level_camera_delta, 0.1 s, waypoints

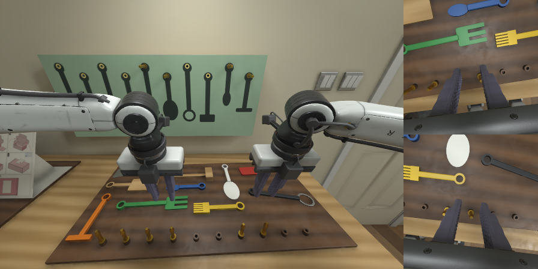R 182 325 275, 0 98 18, 100 0 2, 34. L -106 326 262, 0 98 17, 100 0 1, 34. Base. Head -1 27. Camera 491, 0 45 89, 100 0 0

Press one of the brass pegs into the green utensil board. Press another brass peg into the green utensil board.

R510554465480501500500 L517554466481500500500 B500500500
